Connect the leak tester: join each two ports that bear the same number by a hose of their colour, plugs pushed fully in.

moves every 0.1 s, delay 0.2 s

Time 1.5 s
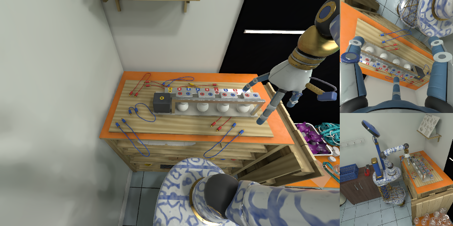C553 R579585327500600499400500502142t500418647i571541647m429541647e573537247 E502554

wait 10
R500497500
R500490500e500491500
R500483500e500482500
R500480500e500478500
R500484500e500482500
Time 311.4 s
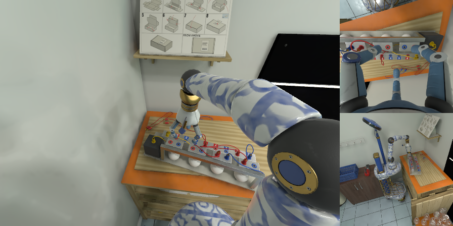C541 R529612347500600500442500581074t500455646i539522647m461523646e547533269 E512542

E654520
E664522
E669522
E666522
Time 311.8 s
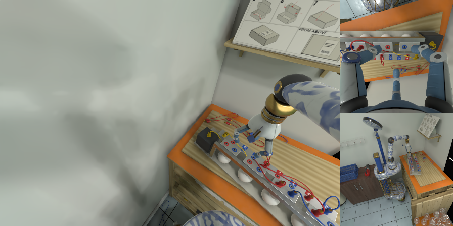C546 R591611310500600500501500600074t500455646i539522647m461523646e559532236 E549546

E657521
E640519
E619516
E593512
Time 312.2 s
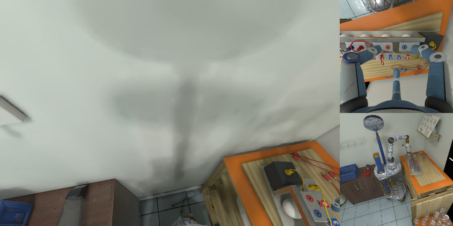C551 R619609235500600500565500576074t500455646i539522647m461523646e547530199 E589552

E564508
hold
hold
hold
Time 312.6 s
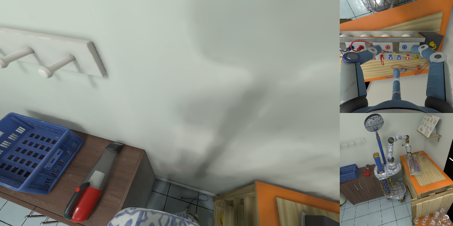C554 R613608197500600500586500550074t500455646i539522647m461523646e533530187 E608554

hold
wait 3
E505500
E525498
E557496
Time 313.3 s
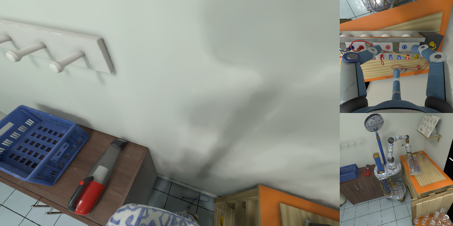C554 R612608195500600500587500548074t500455646i539522647m461523646e532530186 E609554

E590494
E614493
E621492
E610493
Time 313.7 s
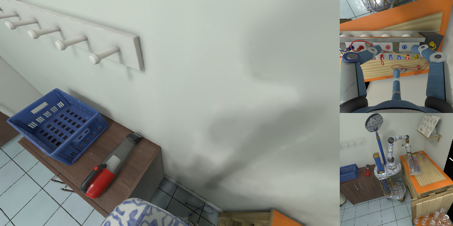C553 R593609162500600500598500519074t500455646i539522647m461523646e515530179 E628553

E582495
hold
hold
hold
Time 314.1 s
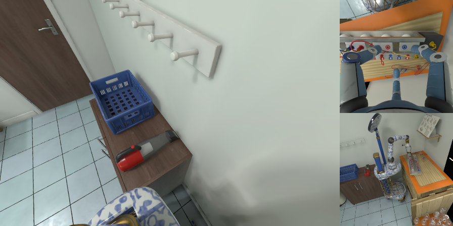C551 R557609131500600500598500479074t500455646i539522647m461523646e492530177 E650552

hold
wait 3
E498500
E490500
E477500
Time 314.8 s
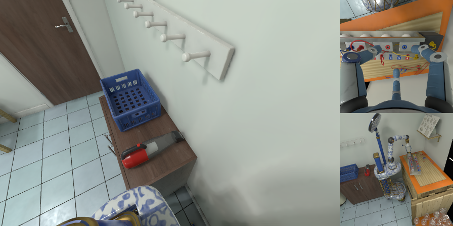C551 R555609130500600500597500476074t500455646i539522647m461523646e490531178 E652552

E459500
E441500
E423501
E406501
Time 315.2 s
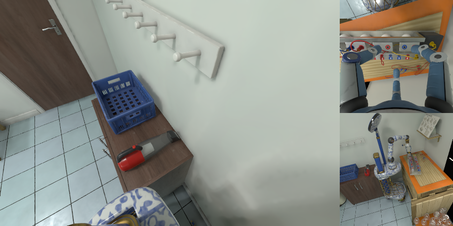C551 R566609137500600500599500488074t500455646i539522647m461523646e497531177 E645552

E390501
E375501
E361502
E348502
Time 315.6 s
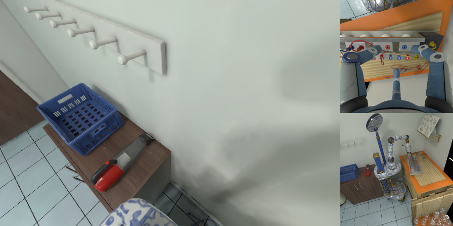C552 R600609171500600500596500529074t500455646i539522647m461523646e521530180 E622552

E336502
E326502
E319502
E314502
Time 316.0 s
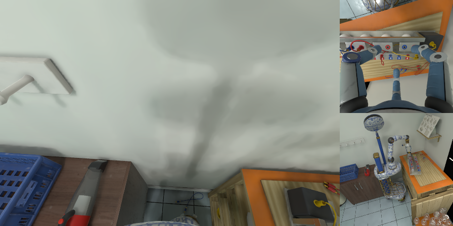C552 R619609247500600500557500582074t500455646i539522647m461523646e551530204 E583552

E310502
E308503
E307503
E308502
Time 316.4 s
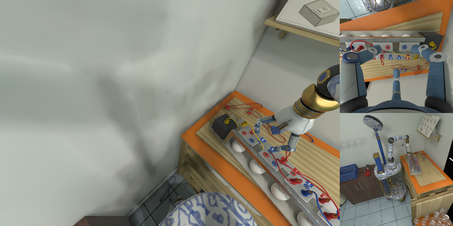C552 R573609329500600500480500598074t500455646i539522647m461523646e558530250 E537553

E312502
E318502
E325502
E335502
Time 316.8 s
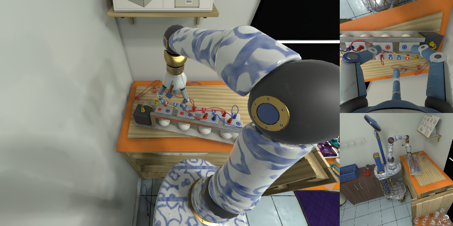C553 R480609352500600500414500551074t500455646i539522647m461523646e528530287 E489553

E345502
E358502
E372502
E387501
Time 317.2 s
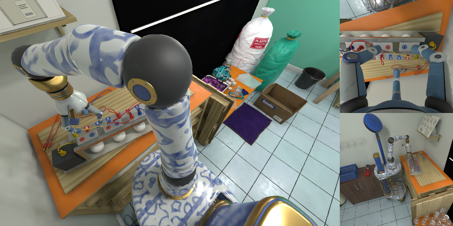C554 R409609309500600500402500481074t500455646i539522647m461523646e487530292 E447554

E403501
E420501
E438501
E457500
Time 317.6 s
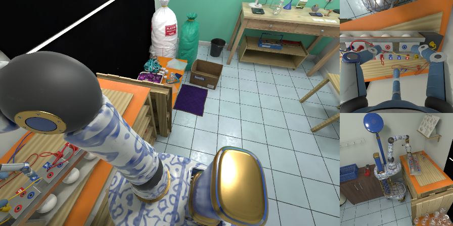C554 R385608257500600500422500437074t500455646i539522647m461523646e462530279 E419554

E476500
hold
hold
hold
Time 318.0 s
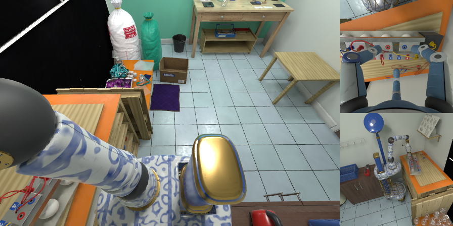C554 R383608236500600500435500424074t500455646i539522647m461523646e455530271 E409554

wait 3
E501500
E513501
E536503
E565506
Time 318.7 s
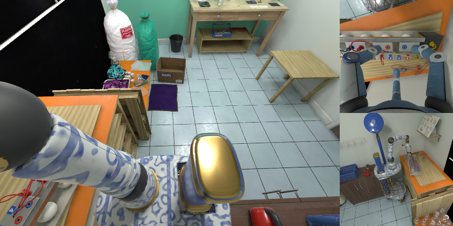C554 R383608236500600500434500424074t500455646i539522647m461523646e455530272 E409554

E596509
E622511
E643513
E657514
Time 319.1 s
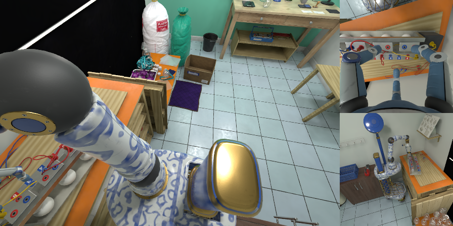C556 R391608278500600500412500452074t500455646i539522647m461523646e471529286 E430556

E663515
E660515
E650514
E633512
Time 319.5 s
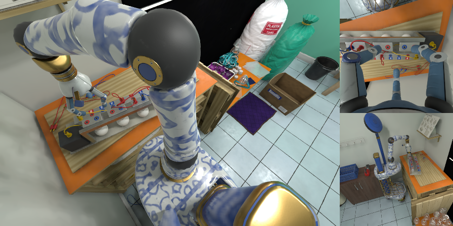C560 R443607340500600500402500519074t500455646i539522647m461523646e509529295 E469560

E608510
E578507
E546504
hold
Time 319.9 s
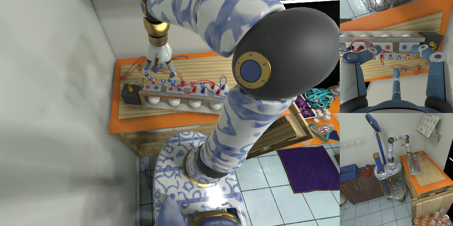C562 R501607356500600500424500565074t500455646i539522647m461523646e537528284 E499563

hold
hold
hold
hold
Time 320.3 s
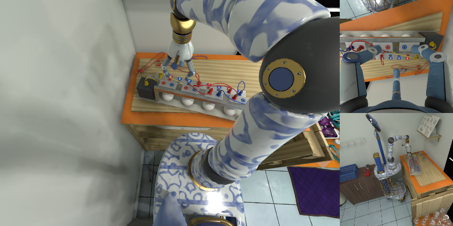C563 R510606356500600500429500571074t500455646i539522647m461523646e540528282 E503563

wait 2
B499499504
B498498512
B497497521
B495495530
B494494539
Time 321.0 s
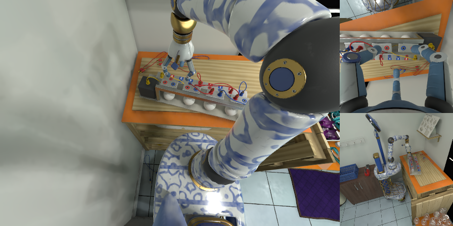C563 R510606356500600500429500571074t500455646i539522647m461523646e540528282 E503563

B493493546
B492491552
B491490559
B490489566
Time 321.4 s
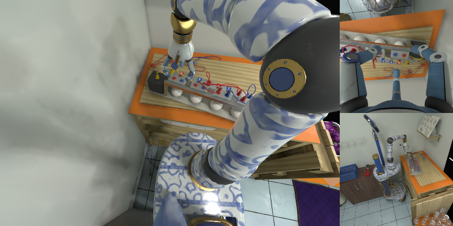C563 R510607356500600500429500571074t500455646i539522647m461523646e540528281 E503563

B489488571
B489487574
B489487577
B488487580
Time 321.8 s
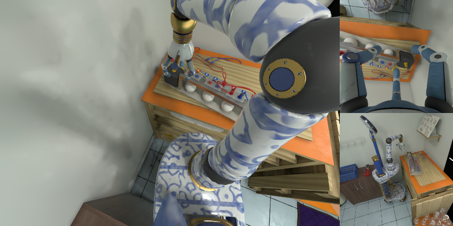C563 R510606356500600500429500571074t500455646i539522647m461523646e540528282 E503563

B488487581
B488486582
B488486582
B488486580
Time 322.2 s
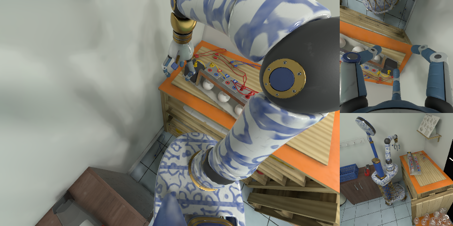C563 R510606356500600500429500571074t500455646i539522647m461523646e540528282 E503563

B489487576
B489488572
B490489569
B490490563
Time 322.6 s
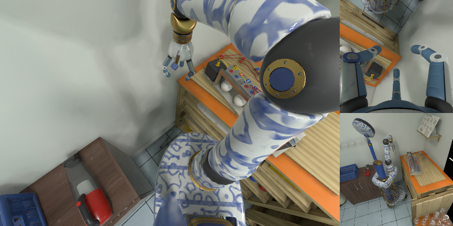C563 R510606356500600500429500571074t500455646i539522647m461523646e540528281 E503563

B491490558
B492491551
B493493544
B495495535
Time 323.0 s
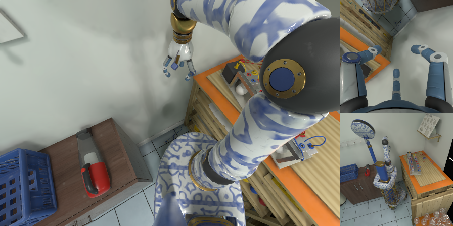C563 R510606356500600500429500571074t500455646i539522647m461523646e540528282 E503563

R500500500 B496496527
B497497519
B498498510
hold
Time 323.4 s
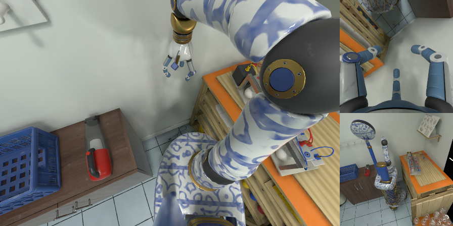C563 R510606356500600500429500571074t500455646i539522647m461523646e540528281 E503563

hold
hold
hold
R500501500
R500504500e500504500
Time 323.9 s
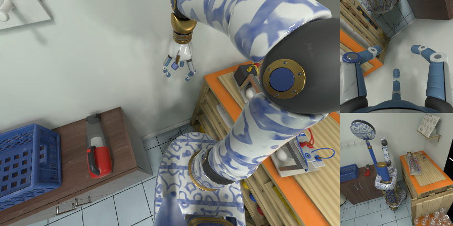C563 R510606356500600500429500571074t500455646i539522647m461523646e540528281 E503563

R500508500e500509500
R500512500e500514499
R500516500e500518500
R500520500e500520500
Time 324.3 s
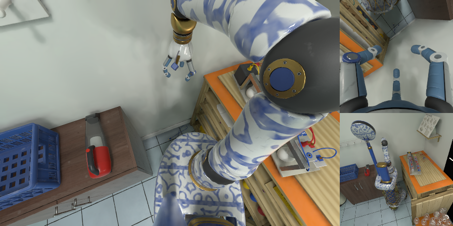C563 R510607356500600500429500571074t500455646i539522647m461523646e540528282 E503563

R500524500e500521501
R500527500e500521501
R500524500e500521500
R501521500e500521500
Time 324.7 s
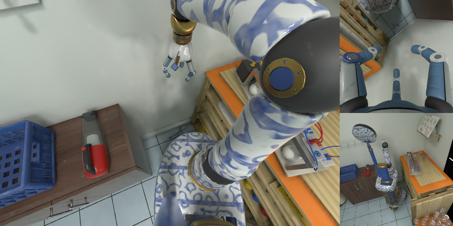C563 R510608356500600500429500571074t500455646i539522647m461523646e540528282 E503563

R501520500e500521500
R500521500e500521500
R500519500e500521500
R500520500e500521500
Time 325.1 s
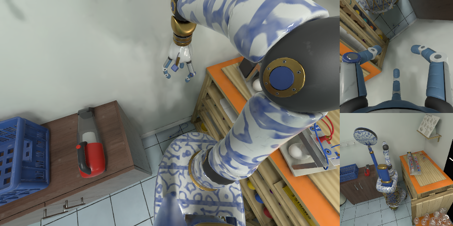C563 R510608356500600500429500571074t500455646i539522647m461523646e540528282 E503563

R500521500e500521500
R500521500e500521500
R500521500e500521500
R500519500e500520500
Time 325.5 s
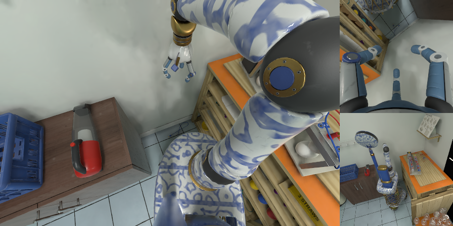C563 R510608356500600500429500571074t500455646i539522647m461523646e540528282 E503563

R500518500e500520499
R500520500e500521500
R500522500e500521500
R500522500e500521500
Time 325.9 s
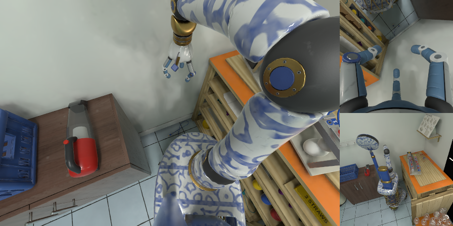C563 R510608356500600500429500571074t500455646i539522647m461523646e540528282 E503563

R500520500e500521500
R500519500e500521499
R500520500e500521499
R500521500e500521500
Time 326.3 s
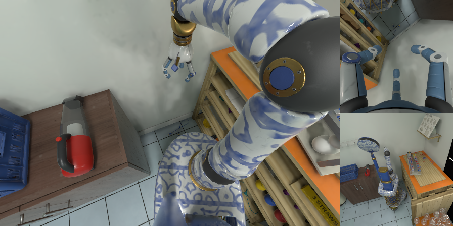C563 R510608356500600500429500571074t500455646i539522647m461523646e540528282 E503563

R500521500e500521500
R500521500e500521500
R500520500e500520500
R500518500e500519499
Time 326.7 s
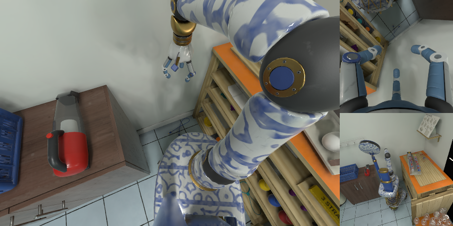C563 R510608356500600500429500571074t500455646i539522647m461523646e540528282 E503563

R501515500e500519499
R501511500e500517498
R500506500e500510499
hold
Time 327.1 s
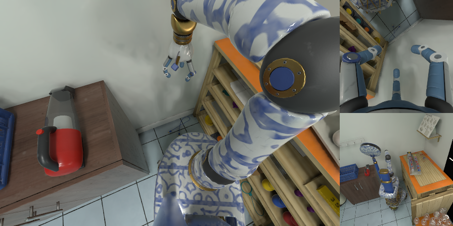C563 R510607356500600500429500571074t500455646i539522647m461523646e540528281 E503563

R500501500
hold
hold
hold
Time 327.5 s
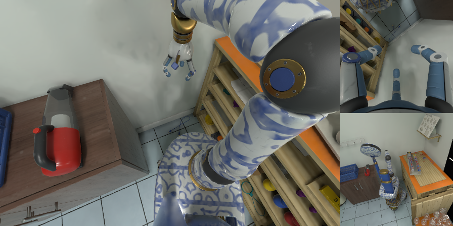C563 R510606356500600500429500571074t500455646i539522647m461523646e540528282 E503563

R500502500
R500505500e500505500
R500509500e499510499
R500513500e499515499
R500517500e500518500
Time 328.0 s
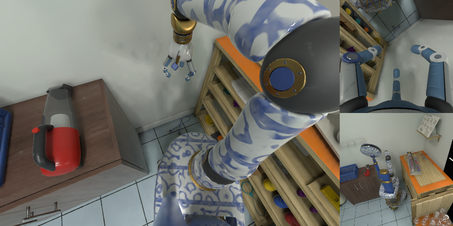C563 R510607356500600500429500571074t500455646i539522647m461523646e540528282 E503563

R500522500e501520500
R500525500e501521501
R500526500e501521501
R500522500e500520500
